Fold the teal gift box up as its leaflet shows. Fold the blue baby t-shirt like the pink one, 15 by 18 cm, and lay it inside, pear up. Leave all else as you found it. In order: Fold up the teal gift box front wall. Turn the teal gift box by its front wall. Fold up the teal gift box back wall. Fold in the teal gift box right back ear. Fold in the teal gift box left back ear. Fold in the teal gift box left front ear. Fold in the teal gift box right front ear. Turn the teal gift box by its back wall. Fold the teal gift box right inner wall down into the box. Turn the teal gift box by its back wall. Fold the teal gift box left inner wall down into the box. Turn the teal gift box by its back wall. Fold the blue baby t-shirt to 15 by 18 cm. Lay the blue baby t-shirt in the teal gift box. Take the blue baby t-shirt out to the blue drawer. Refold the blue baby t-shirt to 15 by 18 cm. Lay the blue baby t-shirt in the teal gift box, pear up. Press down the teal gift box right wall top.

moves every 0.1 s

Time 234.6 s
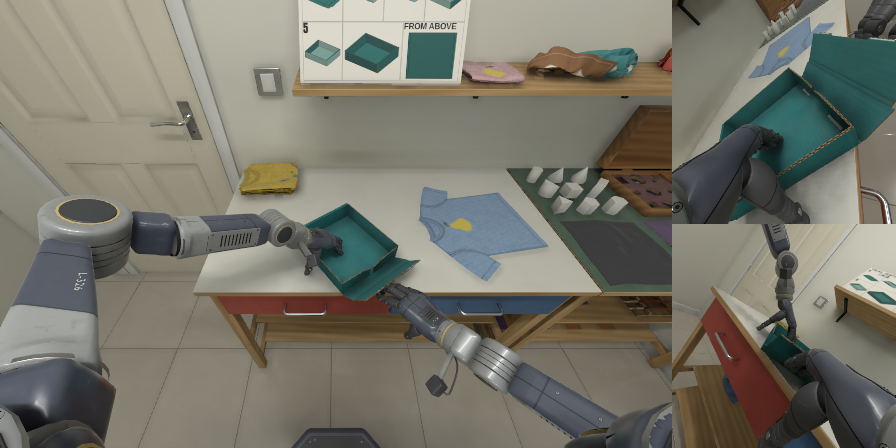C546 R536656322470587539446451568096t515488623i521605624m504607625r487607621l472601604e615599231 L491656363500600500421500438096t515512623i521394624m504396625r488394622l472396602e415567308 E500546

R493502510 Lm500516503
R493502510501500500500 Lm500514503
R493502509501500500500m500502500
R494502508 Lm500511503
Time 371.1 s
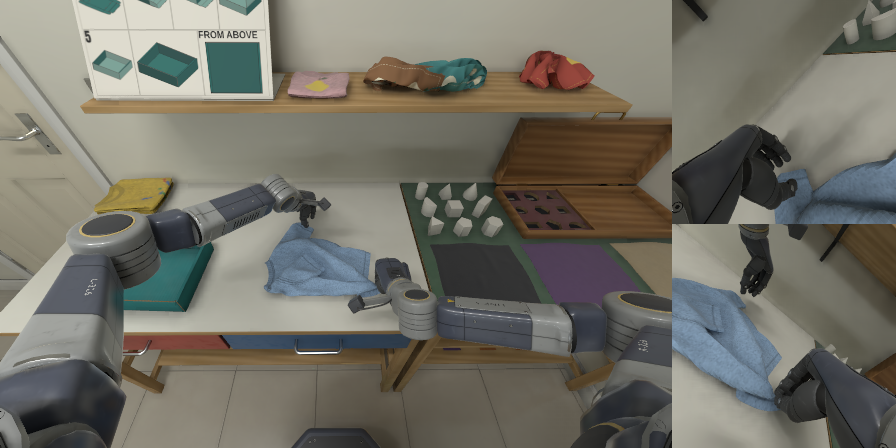C546 R528651340497596528494472596000t514540624i519550625m504548626r487547622l473549609e606589283 L480644393501600505475505403025t515473624i521433626m504433625r488432622l473430609e420575308 E500546

R499496491512498501500 L529493484500502500500t500502500i500498500m500499500r500499500l500499500
R499496491512498501500 L529495483i500499500r500499500l500499500
R499496491512497500500 L530498483e513496505
R500496491511497500500 L530500482
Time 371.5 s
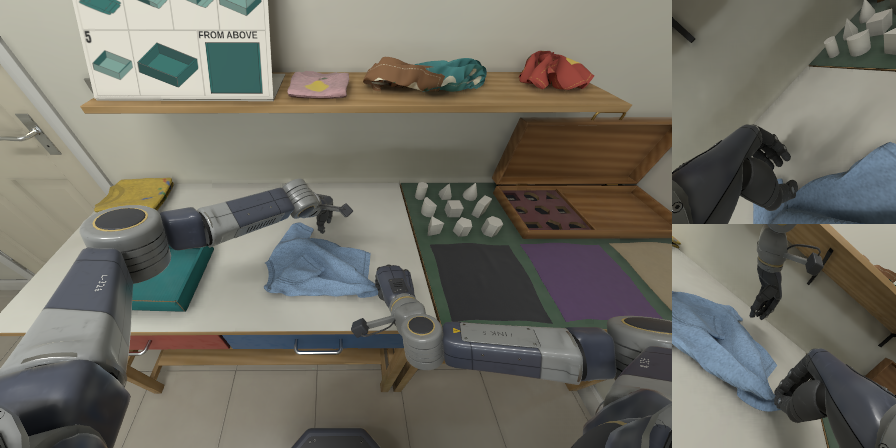C546 R528649337495589544491455589000t514540624i519550625m504548626r487547622l473549609e608594277 L493643386501600505473505404028t515475624i521432626m504432625r488431622l473429609e424574310 E500546

R499496491511497501500 L530501482m500499500l500499500
R499496492510498501500 L529503482
R499497493509498501500 L529504481500501500500
L527505482e518502504
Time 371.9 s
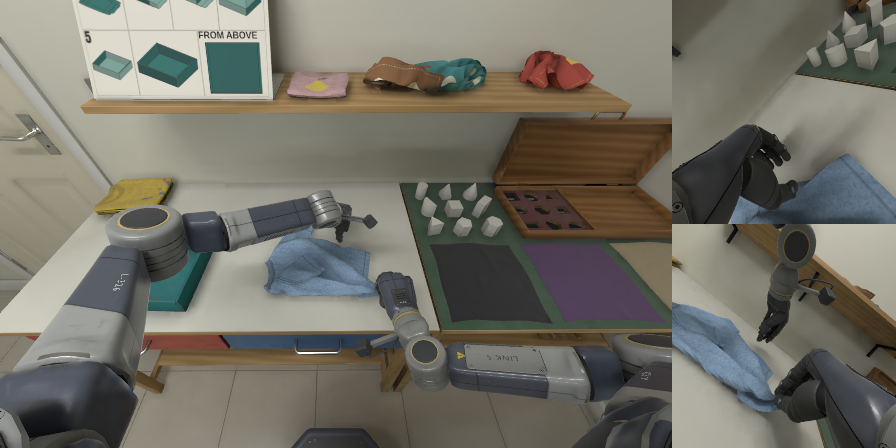C546 R528647335492582556489443581000t514540624i519550625m504548626r487547622l473549609e609597272 L506644378501600505473505404028t515475624i521432626m504431625r488431622l473429609e430575311 E500546

L526506482i500499500r500499500e517501503
L523508483
R499499499 L520511484
L518513485
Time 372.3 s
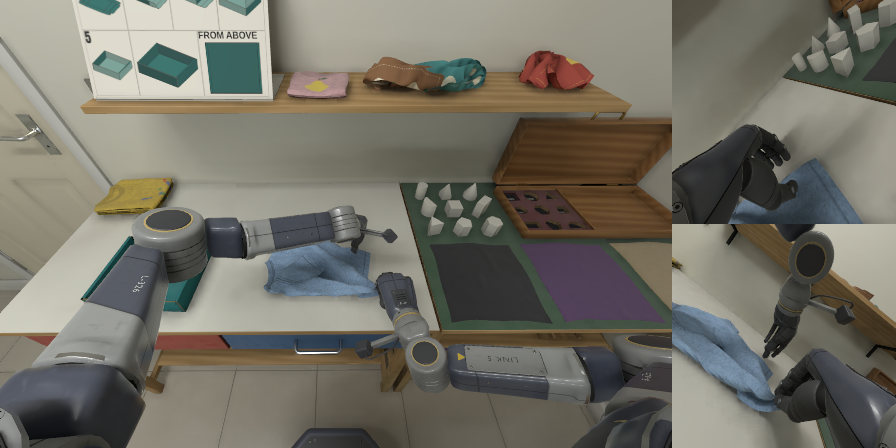C546 R528647335492582556489443581000t514540624i519550625m504548626r487547622l473549609e609597272 L516649371501600505472505404029t515475624i521431626m504431625r488430622l473429609e437577312 E500546

L515513486
L508508491
R500499499501500500500 L502502497
Re500498503
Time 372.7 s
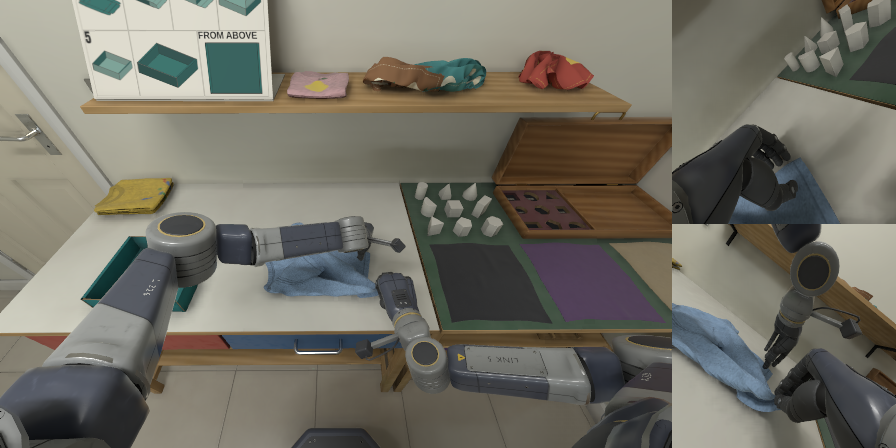C546 R528647335492582557489443581000t514540624i519550625m504548626r487547622l473549609e609597272 L519652369501600505472505404029t515475624i521431626m504431625r488430622l473429609e440579312 E500546

R499500499
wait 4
L499499499
hold
R499499499
hold
L499499499
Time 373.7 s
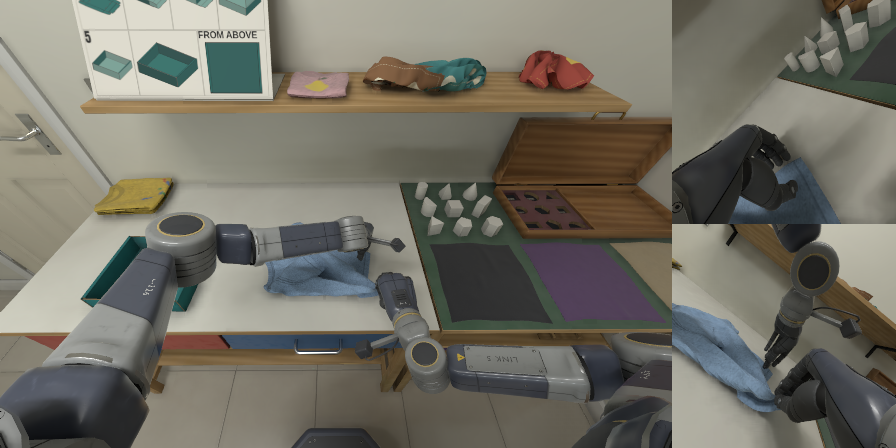C546 R528647335492582557489443581000t514540624i519550625m504548626r487547622l473549609e609596273 L519651369501600505472505404029t515475624i521431626m504431625r488430622l473429609e440579312 E500546

L499501501
L499506503
R499500499 L499509503
L499509502e506502500
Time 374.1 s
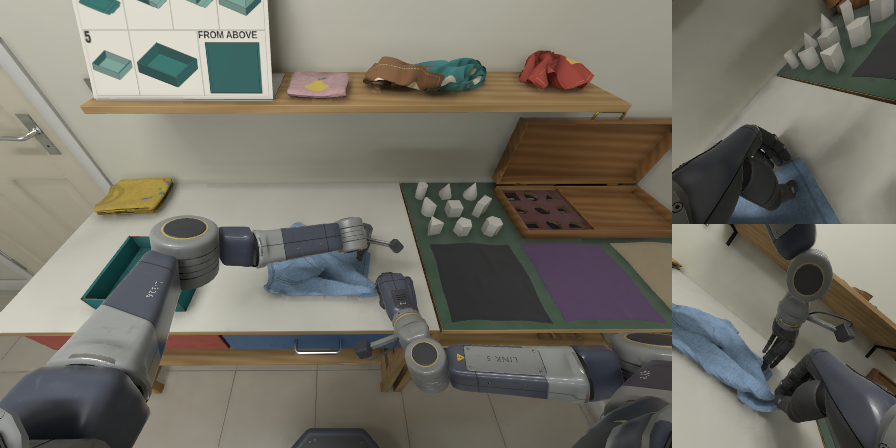C546 R527647335492582557489443581000t514540624i519550625m504548626r487547622l473549609e609596273 L519655370501600505472505404029t515475624i521431626m504431625r488430622l473429609e441580312 E500546

L500507500
L500504500
L499503499
Lt501500500
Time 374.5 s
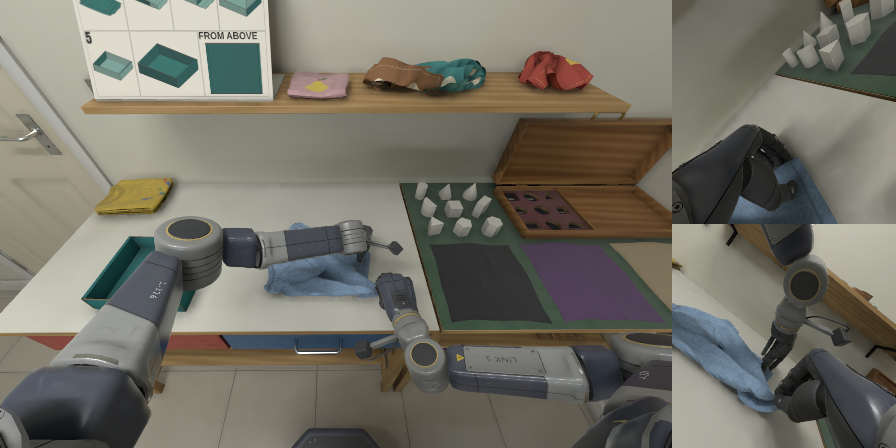C546 R527648335492582557489443581000t514540624i519550625m504548626r487547622l473549609e609596273 L519656370501600505472505404029t514475624i521431626m504431625r488430622l473429609e442581312 E500546

hold
hold
Lt501496501i500506500m500505500r500505500l500505500
hold
Li500506500m500505500r500505500l500505500
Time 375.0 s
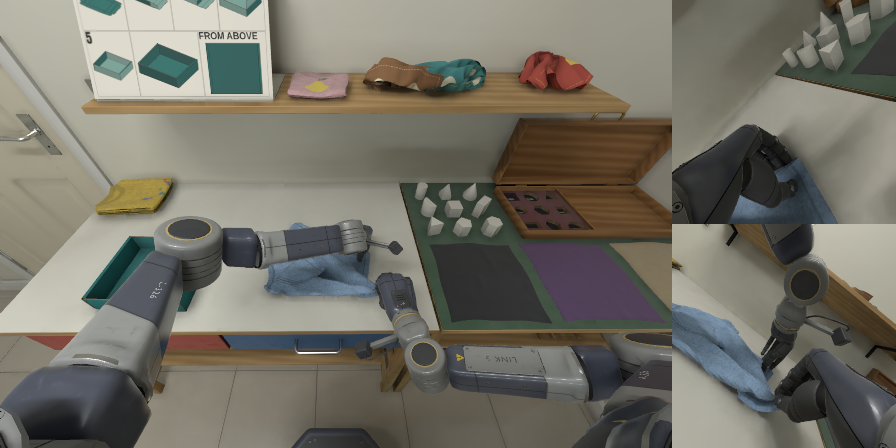C546 R527648335492582557489443581000t514540624i519550625m504548626r487547622l473549609e609596273 L519656371501600505472505404022t514473625i521436626m504436625r488435622l473433609e442581312 E500546

Lt501494500i500506500m500505500r500505500l500505500
Lt500493500i500506500m500505500r500505500l500505500
Lt500493500i500507500m500506500r500505500l500505500
Lt500493500i500507500m500506500r500505500l500505500
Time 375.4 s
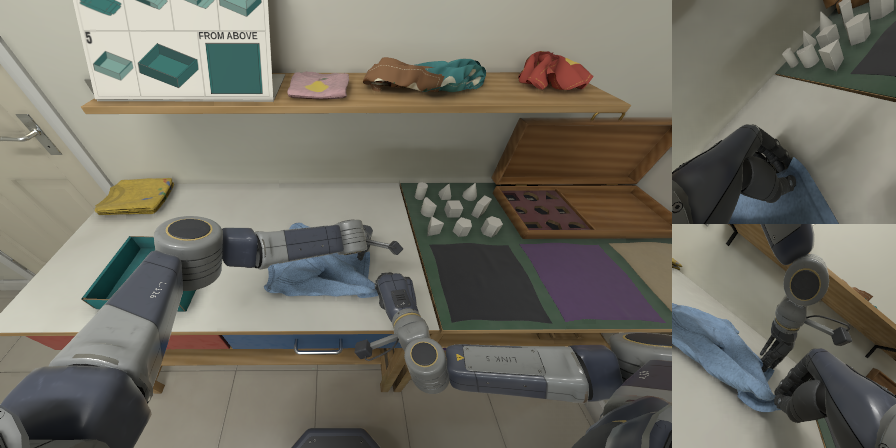C546 R527648335492582557489443581000t514540624i519550625m504548626r487547622l473549609e609596273 L519656370501600505472505404009t514467625i521443626m504442626r488441622l473439609e442581312 E500546

Lt501493499i500507499m500506499r500505500l500505500
L499502499t501493499i500507499m500506500r500505500l500505500
Lt501493500i500506499m500505500r500505500l500505500
Lt501497500i500506499m500505500r500505500l500505500
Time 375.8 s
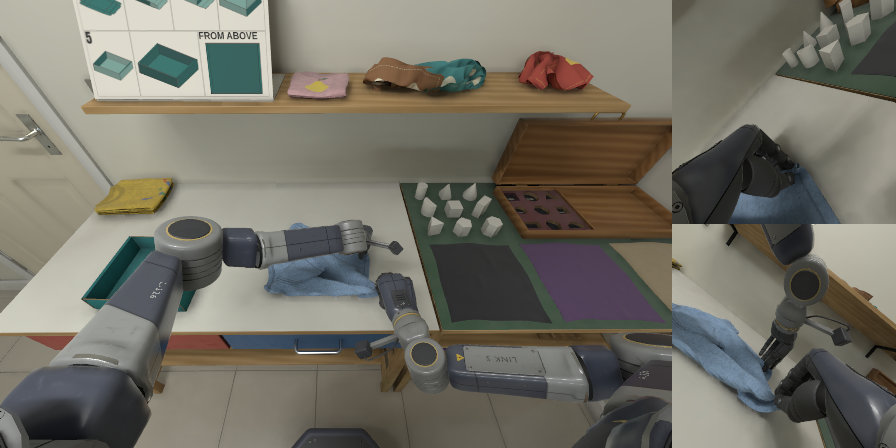C546 R527648335492582557489443581000t514540624i519550625m504548626r487547622l473549609e609596273 L519656371501600505472505404000t514463626i522448626m504448626r488447622l472445609e442581312 E500546

Lt501496499i500503499r500506500l500506500
Lt502487496i499507497m501504498r500505500l500505500
Lt502478493i498511496m501506497
Lt503472489i498514494m501507496
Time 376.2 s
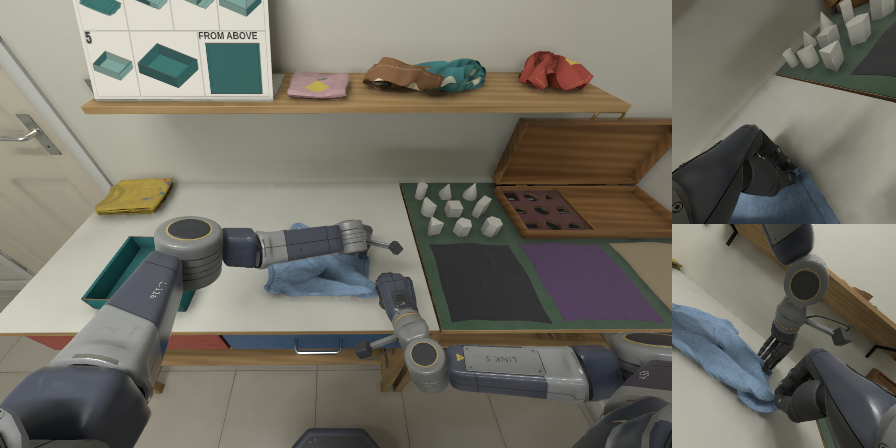C546 R527648335492582557489443581000t514540624i519550625m504548626r487547622l473549609e609596273 L519656371502600505472505404000t514463626i521450626m504449626r487452622l472451609e442581312 E500546

hold
hold
Lm500508496
Li495512495
hold
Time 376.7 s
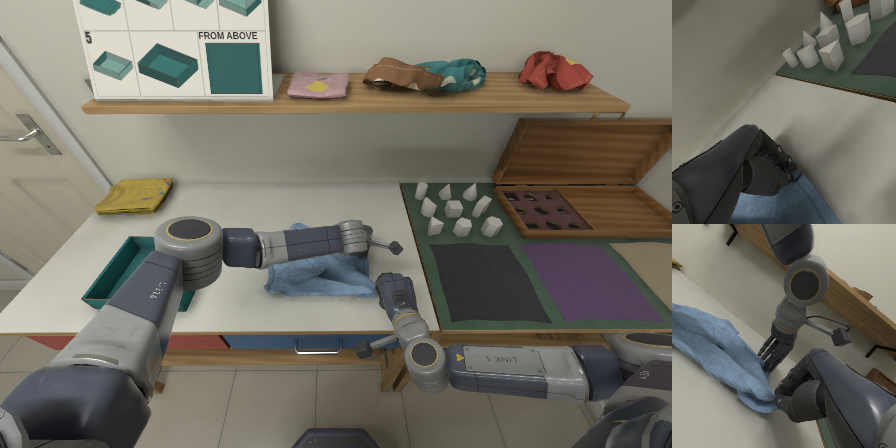C546 R527648335492582557489443581000t514540624i519550625m504548626r487547622l473549609e609596273 L519656370502600505472505404000t513461625i524451625m503448626r487453622l472451609e442581312 E500546

hold
L498498500
L498495502500499500500i499514494
L500492506501498500500
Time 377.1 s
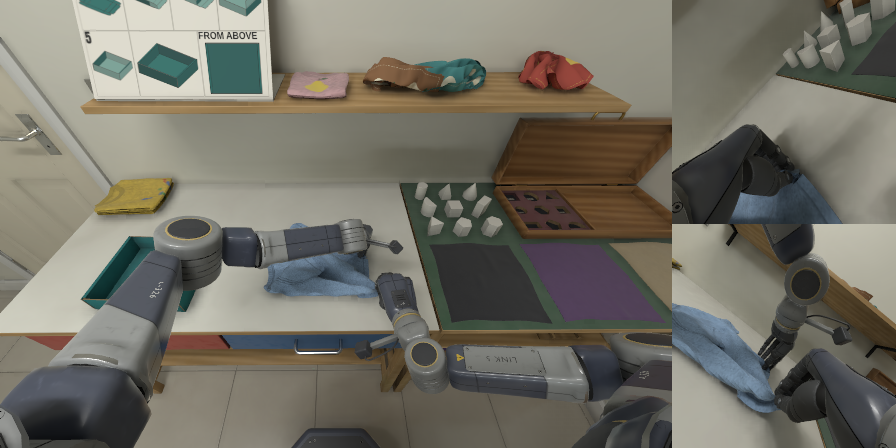C546 R527648335492582557489443581000t514540624i519550625m504548626r487547622l473549609e609596273 L519656371501600505473505404000t512461625i521451625m503448626r488453622l472451609e442581312 E500546

L502490509502496500500
L503491515503494499500
L504494517503494499500
L502497511
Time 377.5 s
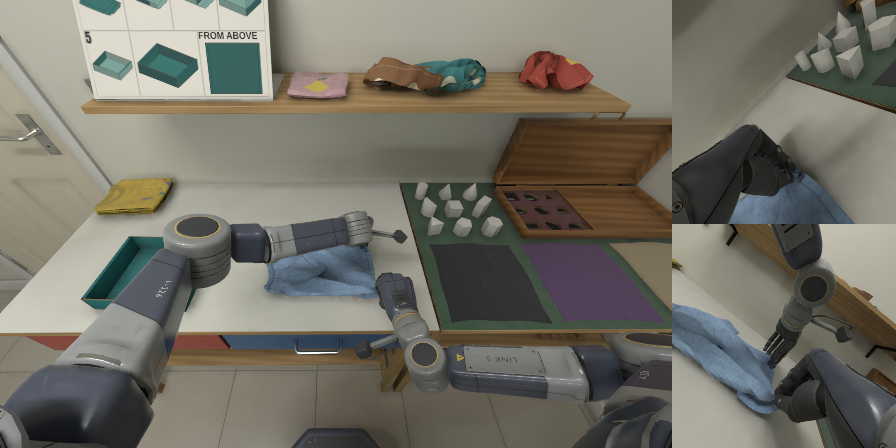C546 R527648335492582557489443581000t514540624i519550625m504548626r487547622l473549609e609596273 L521652377502600508480509402000t512461625i523451625m503448626r488453622l472451609e447580312 E500546

hold
hold
L499499499
hold
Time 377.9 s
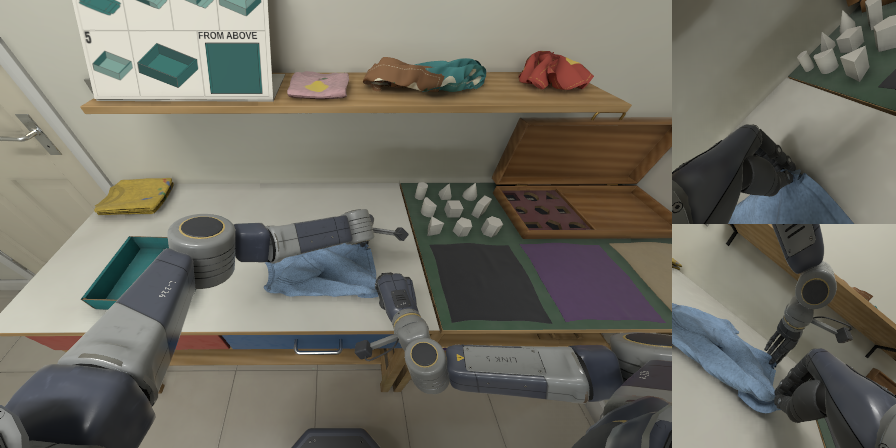C546 R527648335492582557489443581000t514540624i519550625m504548626r487547622l473549609e609596273 L521652378502600509481509402000t512461625i523451625m503448626r488453622l472451609e448580312 E500546

R499500498499500500500 L501499502501499500500
R499500497497500499500 L502499505502497500500
R498500496496501499500 L503499507503497499500
R498501496495501499500 L503499509503497499500
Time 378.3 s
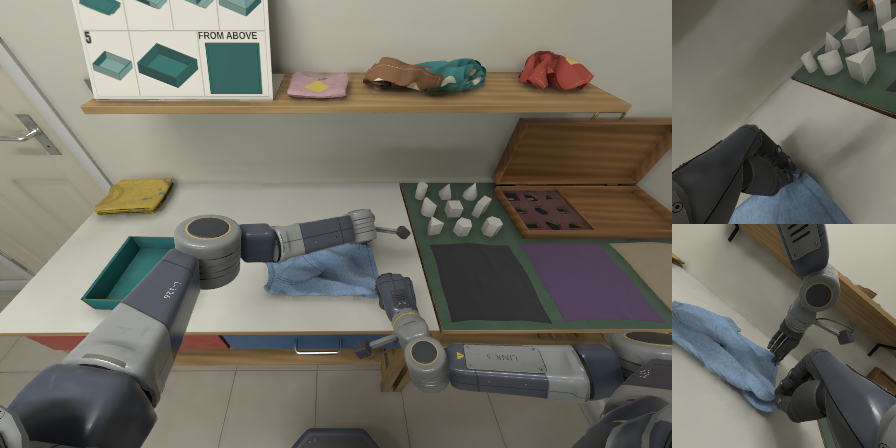C546 R527648334493584554489446583000t514540624i519550625m504548626r487547622l473549609e608596273 L522652381502599511484511402000t512461625i523451625m503448626r488453622l472451609e450580312 E500546

R498501496495501499500 L503498509504496500500
R498501496495501499500 L503498509504496500500
R498501496495501500500 L503499509504497499500
R498501496495501500500 L503499509504497499500
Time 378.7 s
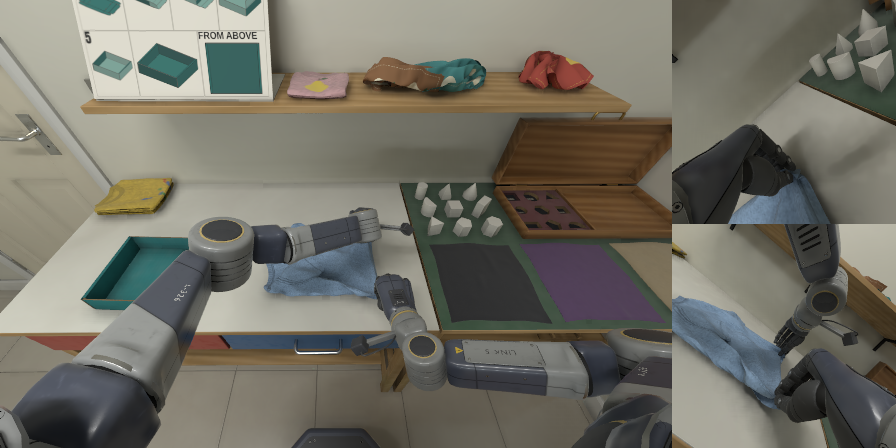C546 R527649332494588547490453588000t514540624i519550625m504548626r487547622l473549609e608596274 L523652386502599517489517402000t512461625i523452625m503448626r488453622l472451609e455581311 E500546

R498501496496501499500 L503499508503497500500e515499498
R499501496496501499500 L502499508503497500500e514498498
R499500497 L501498505
hold
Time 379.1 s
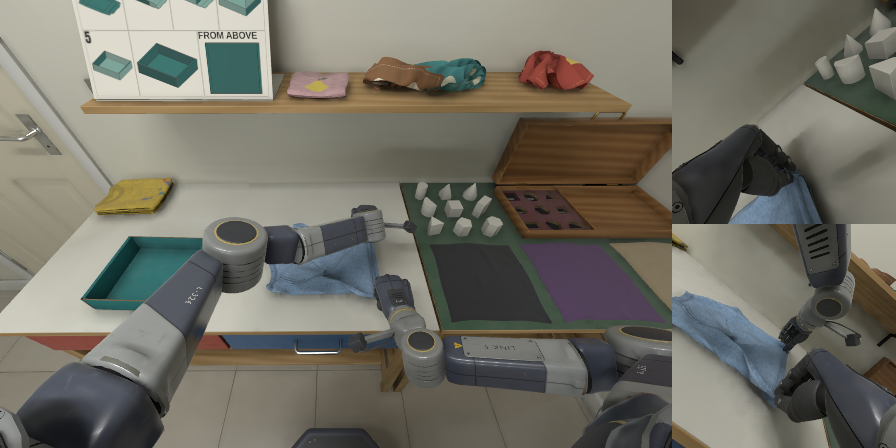C546 R526649331495591542491458590000t514540624i519550625m504548626r487547622l473549609e607596275 L525652389501598520493520402000t512461625i523452625m503448626r488453622l472451609e460581310 E500546

hold
hold
L499499500
R499500498
hold
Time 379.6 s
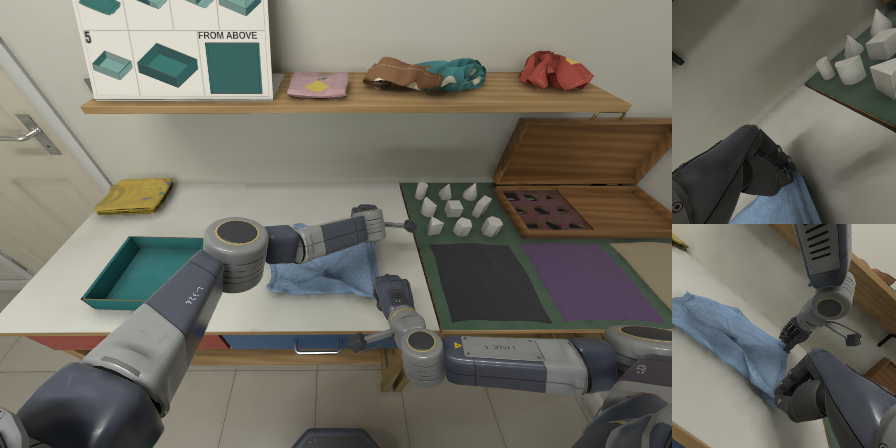C546 R526649331495591542490458590000t514540624i519550625m504548626r487547622l473549609e607596275 L525652389501598520493520402000t512461625i523452625m503448626r488453622l472451609e460581310 E500546

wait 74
R499498498
R498495498503499500500 L497494498501500500500
R497491498507499501500 L496490498502500499500
R496489497509499501500 L495487498502499499500
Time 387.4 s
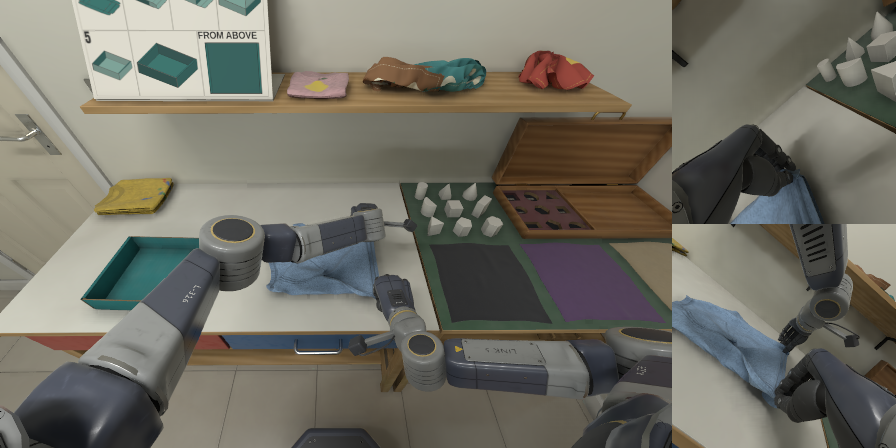C546 R526648331494588546490453588000t514540624i519550625m504548626r487547622l473549609e607597274 L525650389502598522493522403000t512461625i523452625m503448626r488453622l472451609e458580311 E500546

R496488497509500501500 L495486497502500500500
R496487498510499501500 L496485497502500500500
R496487498510499501500e499501501 L496485498502500500500
R496488498510499501500 L496485498502500500500
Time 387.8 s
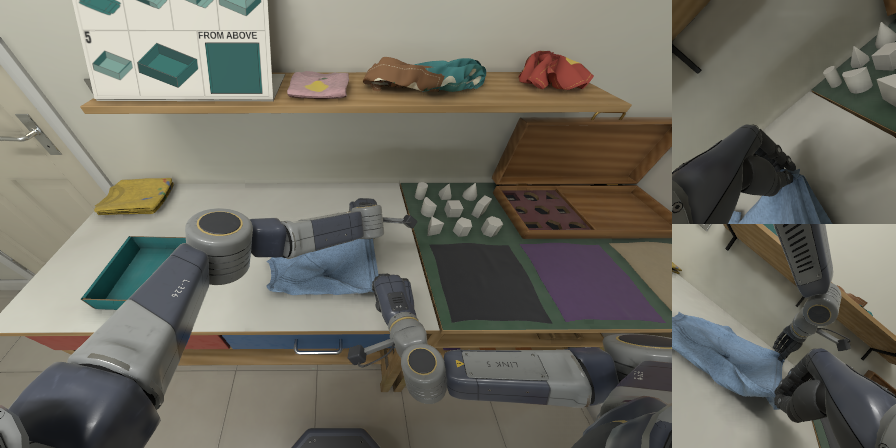C546 R524642331492581559490441580000t514540624i519550625m504548626r487547622l473549609e607598273 L523643388502597524493525403000t512461625i523452625m503448626r488453622l472451609e454577312 E500546

R495488498510499501500 L495486497502500500500
R496489498509499501500 L495487497502500500500
R497490498508499501500 L496489497502500500500
R498494498 L498493498
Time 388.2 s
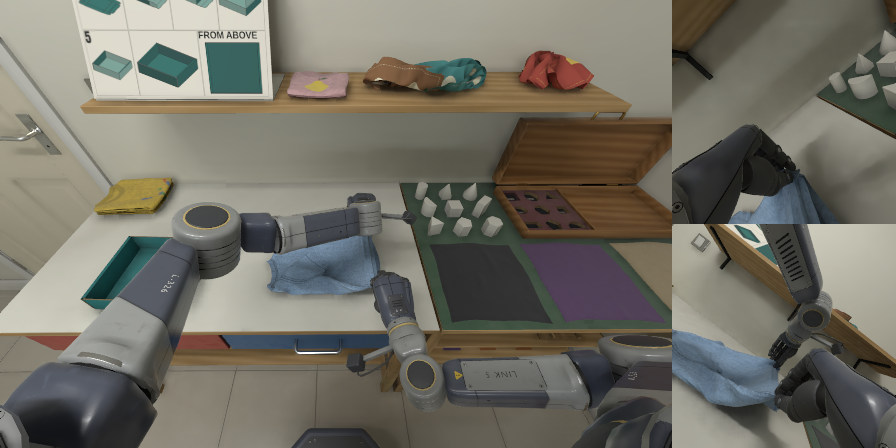C546 R523637331490572569490430571000t514540624i519550625m504548626r487547622l473549609e607599273 L522638388502596527494527404000t512461625i523452625m503448626r488453622l472451609e451575313 E500546

L499497499
Le503497501
hold
hold
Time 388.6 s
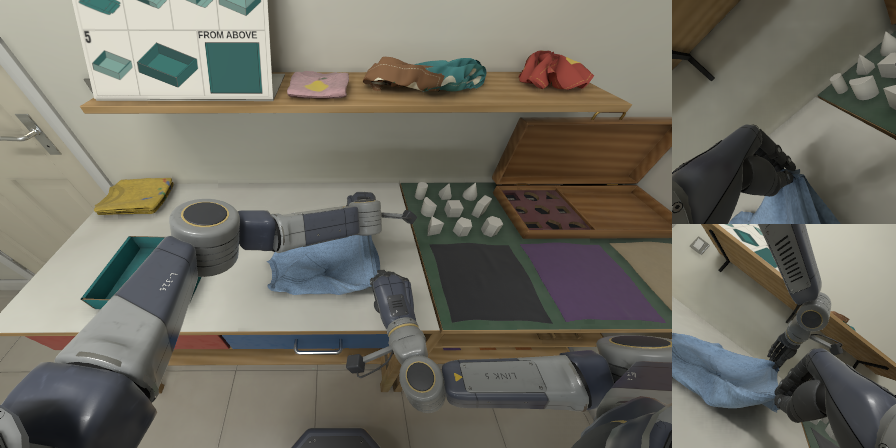C546 R523636331490571570490430570000t514540624i519550625m504548626r487547622l473549609e607599273 L521637388501596527494528404000t512461625i523452625m503448626r488453622l472451609e451574313 E500546

hold
hold
R502506501498500500500 L501505500499500500500
R505512502495500500500 L504510501498500500500
R506513503492501499500 L505512501498500500500
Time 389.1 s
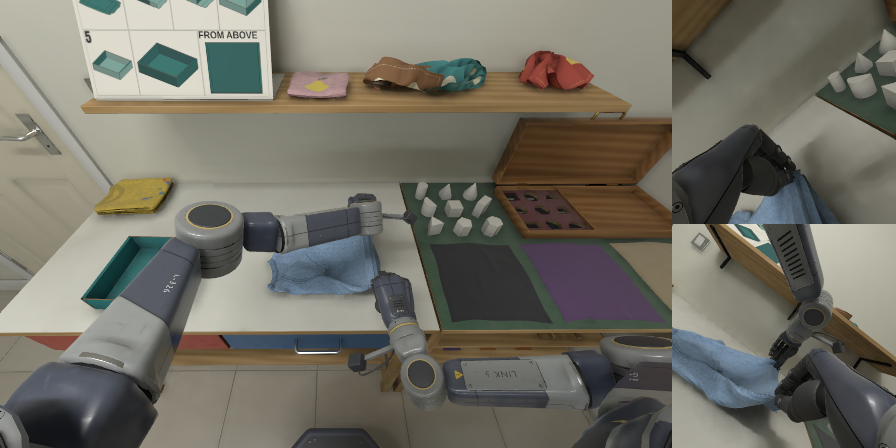C546 R524639332490574567490432573000t514540624i519550625m504548626r487547622l473549609e607598273 L523640388501597526494526404000t512461625i523452625m503448626r488453622l472451609e453575313 E500546

R506512504491502498500 L504512501498500500500
R505510504492502498500 L504512501498500500500
R504508504493502499500 L503512501497500500500
R504506506493502499500 L502512501497500500500
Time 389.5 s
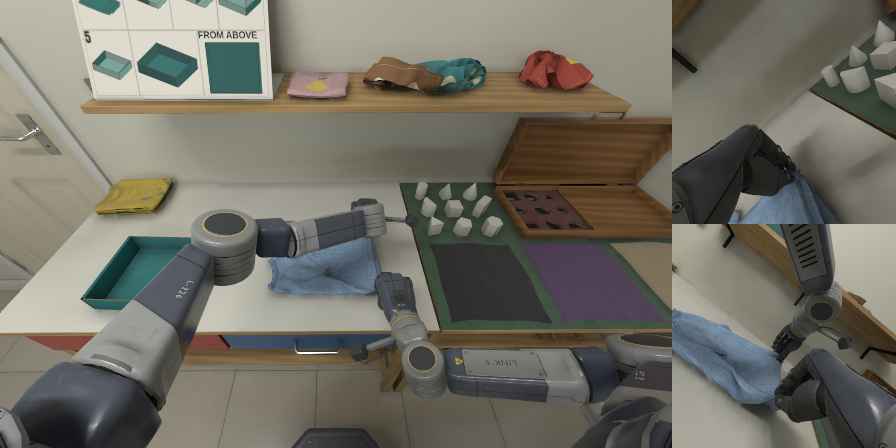C546 R526645333493582558491442581000t514540624i519550625m504548626r487547622l473549609e608598273 L525646389501598522494522403000t512461625i523452625m503448626r488453622l472451609e457578312 E500546

R504504508494501499500 L502512501498500500500
R503502510494501500500 L502513501498500500500
R503501513495501500500e499492509 L502512500497500500500
R504502515496501499500 L501506500
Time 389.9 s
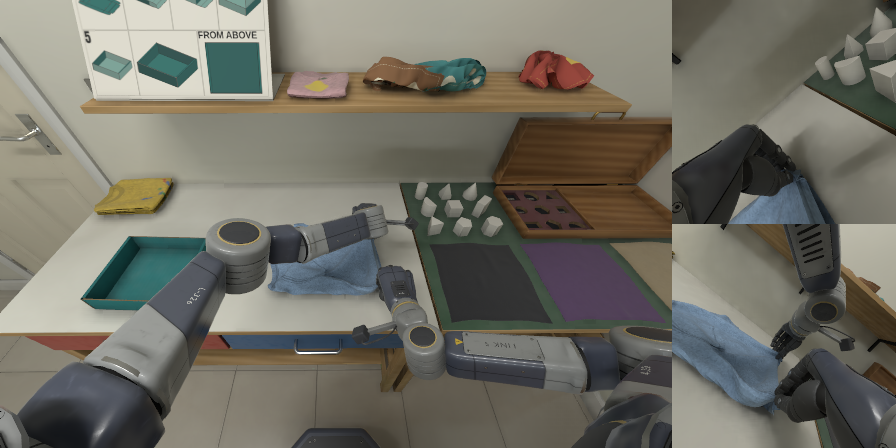C546 R528646338495586550492450586000t514540624i519550625m504548626r487547622l473549609e608595275 L526652389501598518493518402000t512461625i523451625m503448626r488453622l472451609e462581310 E500546

R504503517496501499500
R504504518497501500500
R505506517498502500500
R504508515498501499500
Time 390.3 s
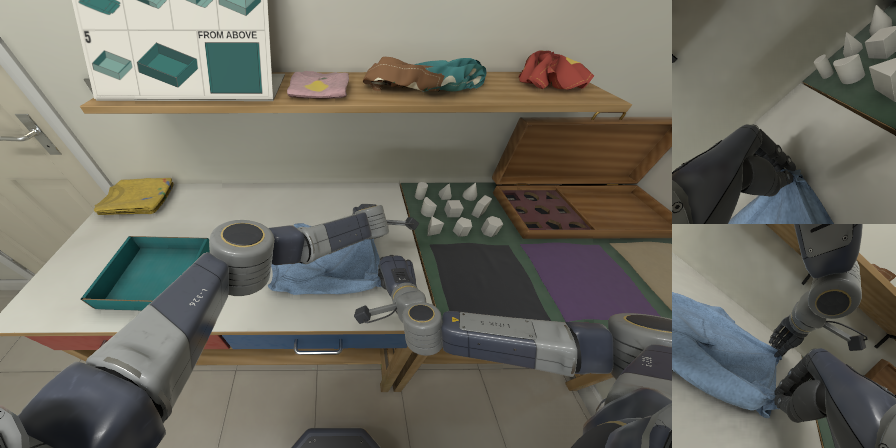C546 R531649346496589546494454589000t514540624i519550625m504548626r487547622l473549609e607593278 L526652390501598517494517402000t512461625i523451625m503448626r488453622l472451609e463581310 E500546

R503509513497500499500
R502508510
R500506507498500500500e497498506
R499504503e498497505
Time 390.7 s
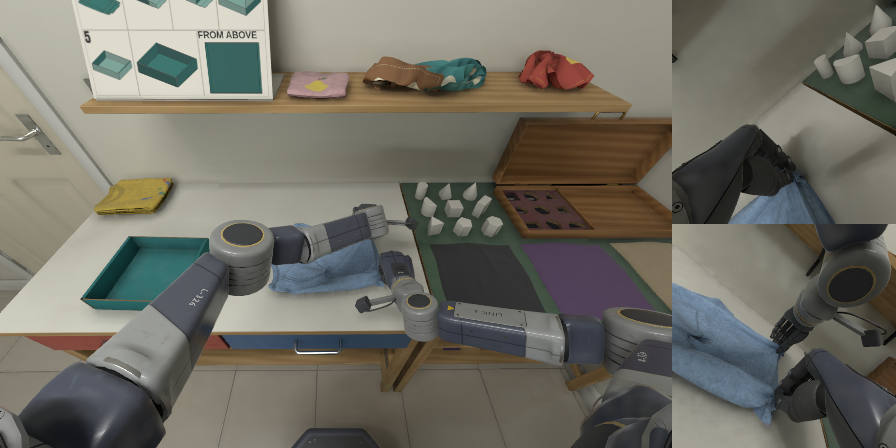C546 R532653351497591542493458590000t514540624i519550625m504548626r487547622l473549609e606593280 L526652390501598517494517402000t512461625i523451625m503448626r488453622l472451609e463581310 E500546

R500501500e499499502
Re499500501
hold
L499500499
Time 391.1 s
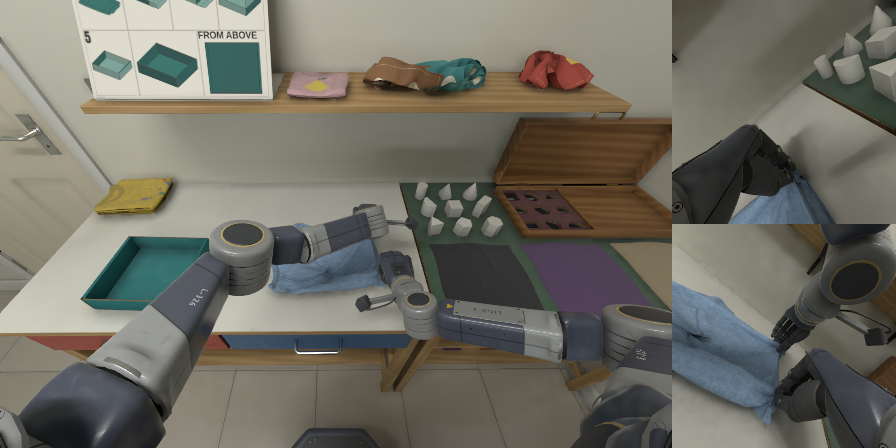C546 R532653351497591542493458591000t514540624i519550625m504548626r487547622l473549609e606592280 L526652390501598517494517402000t512461625i523451625m503448626r488453622l472451609e463581310 E500546

R499500501497500500500 L499502500
R499500503495500500500 L499504500i497512495
Rt503514494i501491496m500498497r500504500l499503500 L499503500t504482493i497506497m501504497r500497500l499496500
R499499500499500500500t502501498i502503499m500507499r500508500l498509500 L499501499t503497498i498495500m501496499r500489501l499492500
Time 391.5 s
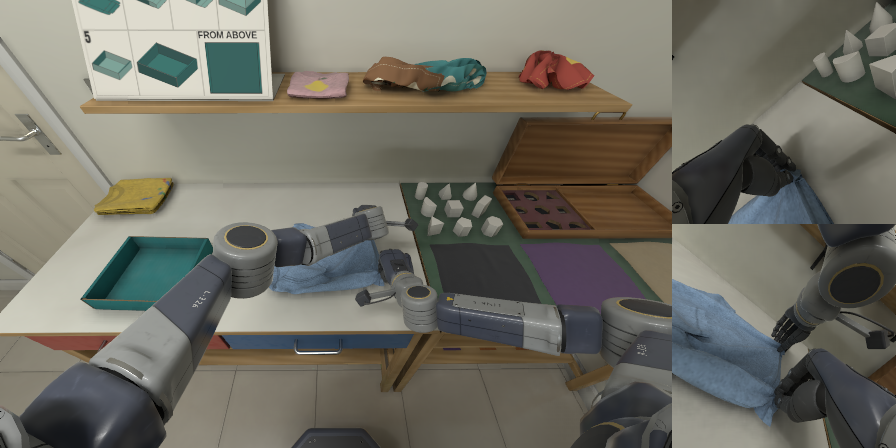C546 R532653352497593538493462592000t514541624i520550625m504549625r487549622l472551609e606591282 L526654390501599517493517402000t512461625i522452625m503447626r488451622l472449609e464582309 E500546

Rt501492500i502511500m500512499r500511500l499512500 Lt503507499i498487501m501491499r500483502l500487500
Rt501490501i501512500m500513500r501508500l500510500 Lt504508500i499487500m501491499r500488500l500490500
Ri501510500r500509500l500507500 Lt503509500i499486498m501493500r500495499l500493500
Ri500504501m500503501l501504500 Lt501504500i500494499m500497500l500496500
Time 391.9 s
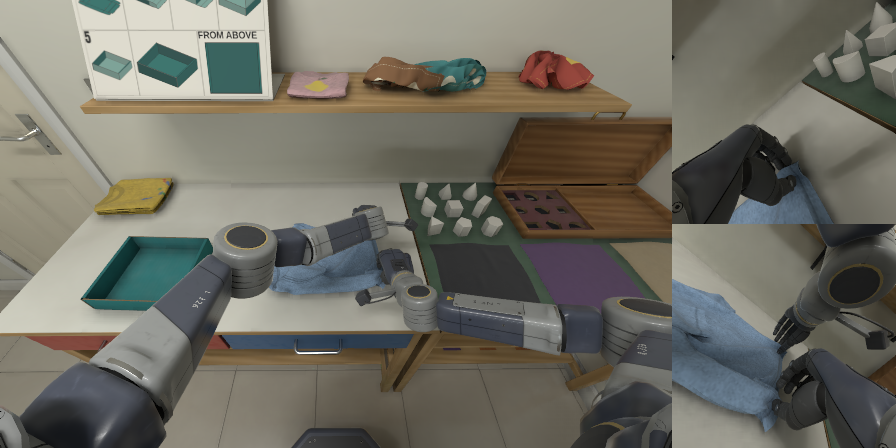C546 R532653352497593537493462592016t515531624i521563625m504563625r488561622l472563609e606590282 L526654390501598517494517402016t515469624i520437625m504438625r487437622l472437609e464582309 E500546

Rt500499500 Lt500501500
R499498498t500499500m500501500r500502500l501502500 L498498498t500501500i500500501m500499500r500498500l501497500
R500494497503500500500i500500499 L496490498500501500500i500500501m500499500
R502489497505500500500i500501499r500502500l500502500 L493483498500502500500t500502500i500499500m500498500r500498500l500498500e486489506
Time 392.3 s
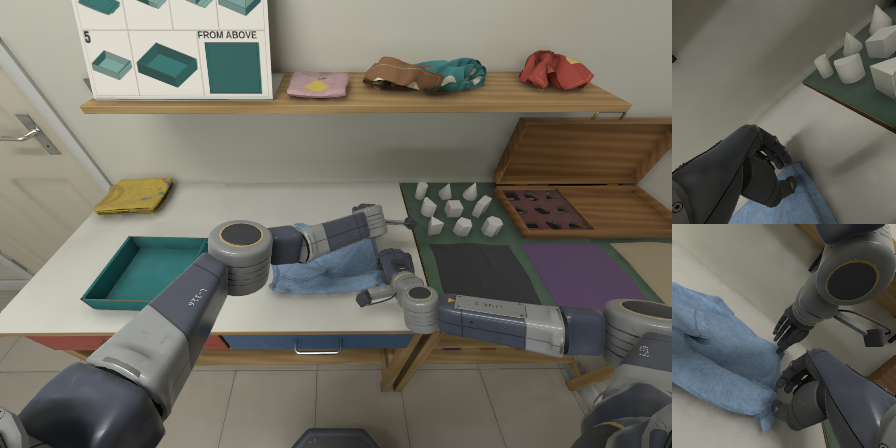C546 R532652351497592540493460591018t515530624i521563625m504563625r487564622l473566609e606591281 L525651390501598517492517402019t515470624i521436626m504436625r487436622l473434609e462582310 E500546

R503487497506500500500t500499500m500501500r500501500 L488481498500502500500i500499500
R503487497506500500500t500498500i500502500m500502500r500502500l500502500 L484483498499503500500t500502500i500498500m500498500r500498500l500498500
R503489498505499500500 L480486499499503500500
R504490499504499500500t500497500i500503500m500503500r500503500l500503500 L477487500499503500500t500502500i500498500m500498500r500498500l500498500
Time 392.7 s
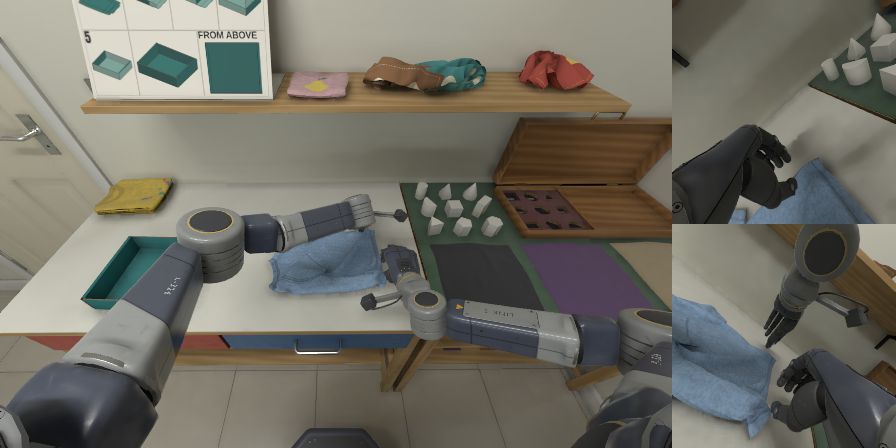C546 R534646351496588547493453588021t515529624i521565625m504565625r487566622l473568609e609591278 L518644390501599516488517402023t515472624i521435625m504434625r487434622l473432609e452577312 E500546

R505490499503498500500i500502500m500502500r500502500e507492496 L474489500498504500500
R505491501502498500500e507490498 L473490500498504500500t500502500i500498500m500498500r500498500l500498500
R502494507499498500500e503488505 L472492501498504500500
R499496512496498500500t500499500i500501500m500501500r500501500 L471495501498504500500
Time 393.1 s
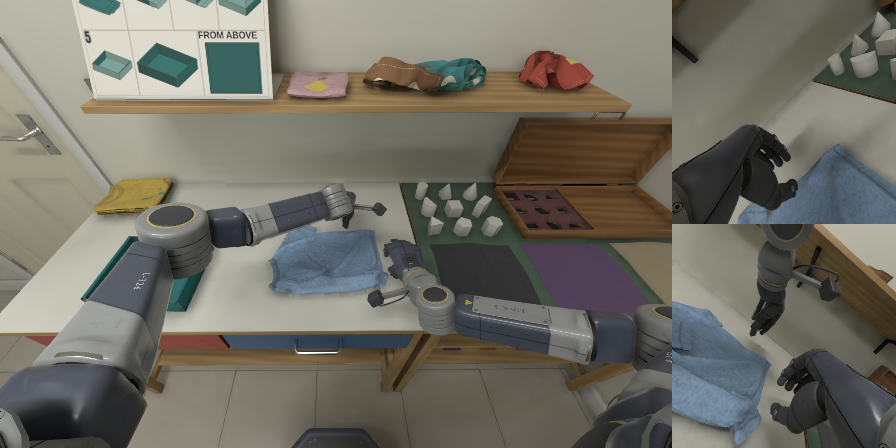C546 R536644353495588547490452587025t515527624i521567625m504567625r487567622l473570609e611587277 L506641390502599513482514402026t515474624i521433625m504432625r487432622l473430609e439575313 E500546

R497497515494498499500 L470498502498503500500e476496497
R497497516493498498500t500499500i500501500l500501500 L470500503498502500500i500499500l500499500
R496497517492498499500 L470501504498502501500
R496497517492498499500t500499500i500501500m500501500r500501500 L470501503498503501500t500501500m500499500r500499500
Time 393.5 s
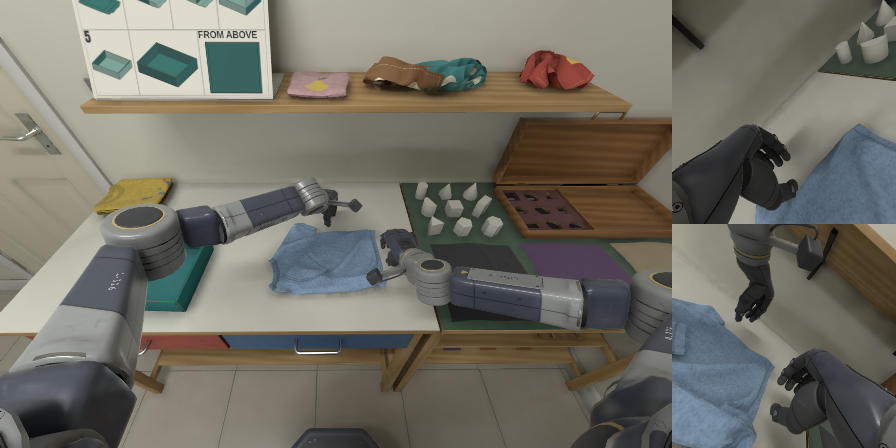C546 R535643361495593537487463592027t515526624i521568625m504568625r487568622l473570609e609579285 L494641392502599510479511403027t515474624i521432625m504432625r487432622l473429609e429574311 E500546

R496497518492498499500e489475521 L471502503498503500500
R496498519492498499500t500499500l500501500e486473522 L471503503498503500500
R496499519493498499500e483474522 L473504503498502500500
R495501519493498499500e482478520 L475506504498501500500
